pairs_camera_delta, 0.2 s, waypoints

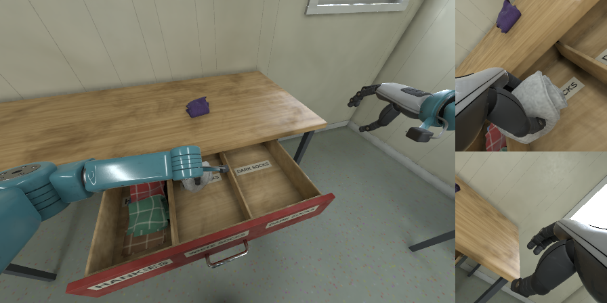R 359 -99 446, -8 26 96, -15 -96 25, 59, tips 15 10 124, 21 84 125, 4 84 125. L -108 91 568, 0 71 70, 32 67 -68, 25, tips 15 -28 124, 21 -67 125, 5 -68 125. Base. Head 0 45. Camera 1227, 0 -71 -71

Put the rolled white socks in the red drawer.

R: grip=+1 thumb thumb_x=+0 thumb_y=+0 thumb_z=+0 index index_x=+0 index_y=+0 index_z=+0 middle middle_x=+0 middle_y=+1 middle_z=+0 | L: position x=+1 y=+12 z=+9 rotation rx=+0.0 ry=+0.0 rz=+0.0 grip=-1 thumb thumb_x=+0 thumb_y=-1 thumb_z=+0 index index_x=+0 index_y=+1 index_z=+0 middle middle_x=+0 middle_y=+0 middle_z=+0 | base forward=+0 left=+0 turn_left=+0.0
